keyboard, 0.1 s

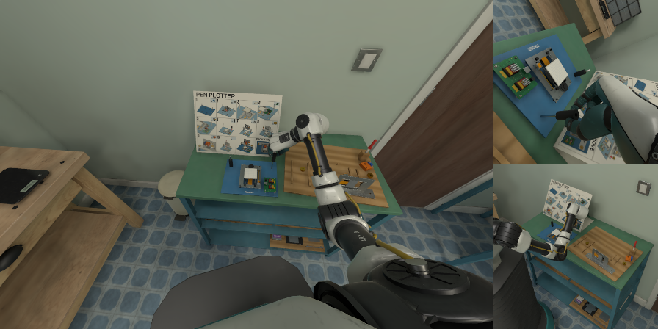R 126 546 521, -6 94 33, -99 -2 -14, 4, tips 16 33 125, 16 60 126, 7 44 66, -10 42 58, -22 41 53. Base. Head -15 48. Camera 655, 0 76 65, 100 -1 0

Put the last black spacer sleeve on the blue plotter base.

> f8 x4
